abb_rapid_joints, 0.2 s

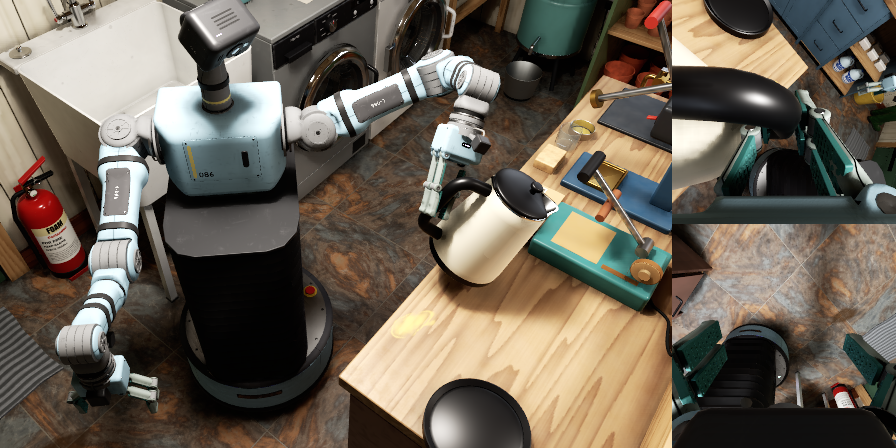R joints 70 0 45 0 -115 0, 553 -211 804, 0 0 -100, 0 -100 0, 120. L joints 27 112 94 -47 75 13, 367 410 1093, 61 -37 -71, -4 -90 43, 22. Torso joints 166. Camera 1079 146 1864, -67 7 -74, 10 99 0
T_ROB_R: MoveAbsJ [69.7,0.0,45.4,0.0,-115.1,-0.1], vmax, fine, tool0;
T_ROB_R: g_MoveTo 120.0;
T_ROB_L: MoveAbsJ [27.4,111.7,94.4,-47.1,74.7,12.8], vmax, fine, tool0;
T_ROB_L: g_MoveTo 22.4;
Set_torso [165.7];

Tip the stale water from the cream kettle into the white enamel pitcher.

T_ROB_R: MoveAbsJ [69.3,0.1,46.3,0.1,-115.6,-0.1], vmax, fine, tool0;
T_ROB_L: MoveAbsJ [33.4,112.0,94.5,-43.3,79.2,20.5], vmax, fine, tool0;
T_ROB_L: g_MoveTo 0.0;
